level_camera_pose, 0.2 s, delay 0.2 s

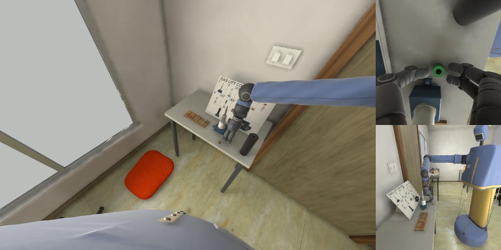R 291 705 521, 0 100 -1, -64 -1 -76, 36, tips 0 -30 159, 15 29 160, -15 29 160. Base. Camera 717, 0 74 67, 100 0 0
R573676380500600499436499424036t500500500i500500500m500500500 B500500500

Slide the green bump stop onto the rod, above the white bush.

R573679380500600499436500423036
